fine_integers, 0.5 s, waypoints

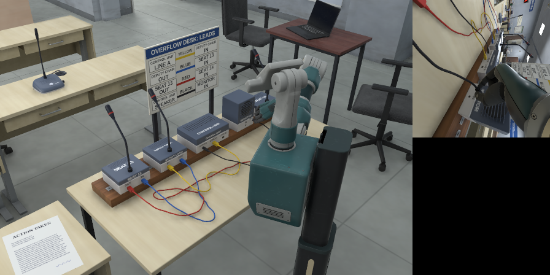R 299 -668 116, 62 -28 -73, 39 92 -1, 2, tips 15 34 124, 16 57 125, 7 45 62, -10 43 56, -22 42 51. Base. Camera -131 993 1128, 32 -77 -55, -92 -39 0
29865,-66800,11629,4775,23536,-2040,240,1540,3367,12403,1586,5745,12542,679,4469,6245,-1005,4338,5564,-2186,4187,5105,0,0,0

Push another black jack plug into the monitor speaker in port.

30696,-67149,6538,6276,23363,-2424,0,1640,4460,12111,1791,4645,12194,674,4449,6272,-1045,4297,5555,-2147,4184,5109,6,-2,5
